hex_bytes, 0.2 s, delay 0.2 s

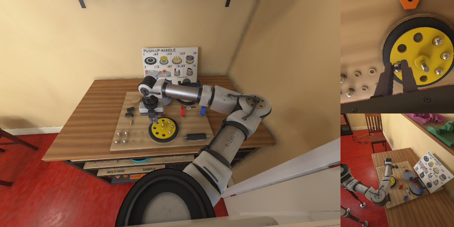R -89 492 381, 0 100 0, 100 0 7, 15. Base. Head -4 49. Camera 575, 0 75 66, 100 0 0

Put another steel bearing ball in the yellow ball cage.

829851927800800800FED800800800800800
